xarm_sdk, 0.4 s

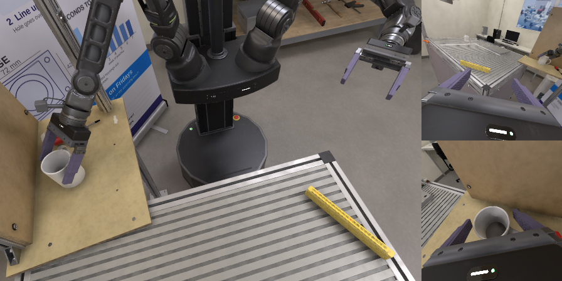R 423 -599 991, 45 -61 -66, -81 -59 0, 110. L 477 291 1079, 60 -76 -27, -79 -61 -4, 110. Camera 873 -242 1581, -57 11 -82, 27 96 -5
right.set_servo_cartesian([422.6, -599.1, 990.6, -179.8, -48.9, -54.1])
right.set_gripper_position(850)
left.set_servo_cartesian([477.4, 291.2, 1079.5, -172.2, -74.4, -59.7])
left.set_gripper_position(850)

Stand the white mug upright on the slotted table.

right.set_servo_cartesian([422.4, -598.8, 990.3, -180.2, -49.3, -53.8])
right.set_gripper_position(541)
